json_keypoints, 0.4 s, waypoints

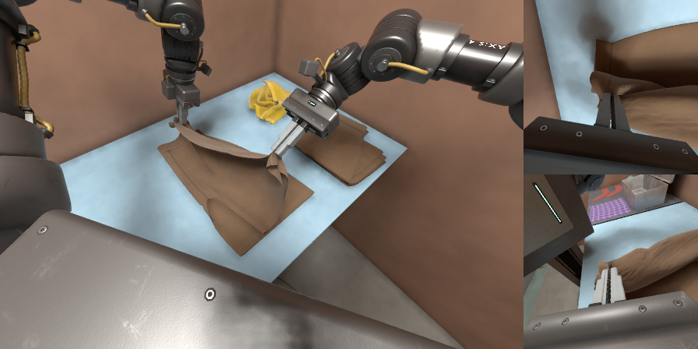R 397 68 1054, -72 47 -51, 55 84 0, 3. L 500 392 983, -15 26 -95, -54 -83 -14, 4. Base. Head 17 54. Camera 120 22 1350, 56 17 -81, 30 -96 0
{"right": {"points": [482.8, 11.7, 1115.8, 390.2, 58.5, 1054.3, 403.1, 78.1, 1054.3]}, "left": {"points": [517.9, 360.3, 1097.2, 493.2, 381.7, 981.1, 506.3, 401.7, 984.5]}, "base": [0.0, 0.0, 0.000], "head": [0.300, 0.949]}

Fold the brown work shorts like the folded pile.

{"right": {"points": [429.7, 46.4, 1165.1, 341.7, 91.6, 1096.3, 353.5, 109.4, 1096.3]}, "left": {"points": [480.8, 386.8, 1124.6, 463.9, 401.6, 1006.2, 476.0, 419.9, 1008.8]}, "head": [0.301, 0.949]}
